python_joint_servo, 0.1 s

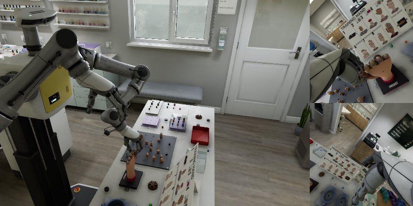R joints 69 75 -25 117 -100 102 -128, 514 -260 573, 0 0 -100, 100 0 0, 104, tips 9 -10 133, 25 112 135, 7 113 135, -11 113 131. L joints 67 34 -107 124 17 -88 123, 493 27 145, 3 1 -100, -100 -2 -3, 16, tips 16 -35 135, 26 -66 135, 6 -68 136, -11 -46 61. Torso joints 886. Base. Camera 811 -812 951, -20 85 -49, 97 24 1
right.servo_j([1.212, 1.309, -0.434, 2.045, -1.744, 1.778, -2.227])
right.gripper.move(0.104)
right.move_thumb(0.009, -0.010, 0.133)
right.move_index(0.025, 0.112, 0.135)
right.move_middle(0.007, 0.113, 0.135)
right.move_ring(-0.011, 0.113, 0.131)
left.servo_j([1.170, 0.590, -1.870, 2.169, 0.298, -1.539, 2.138])
left.gripper.move(0.016)
left.move_thumb(0.016, -0.035, 0.135)
left.move_index(0.026, -0.066, 0.135)
left.move_middle(0.006, -0.068, 0.136)
left.move_ring(-0.011, -0.046, 0.061)
torso.move(0.886)
base.move(0.000, 0.000, 0.000)

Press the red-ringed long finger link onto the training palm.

right.servo_j([1.212, 1.308, -0.435, 2.045, -1.745, 1.778, -2.227])
left.servo_j([1.169, 0.589, -1.870, 2.165, 0.299, -1.536, 2.137])
left.gripper.move(0.017)
left.move_thumb(0.016, -0.034, 0.134)
left.move_index(0.026, -0.068, 0.135)
left.move_middle(0.006, -0.070, 0.136)
left.move_ring(-0.011, -0.046, 0.060)
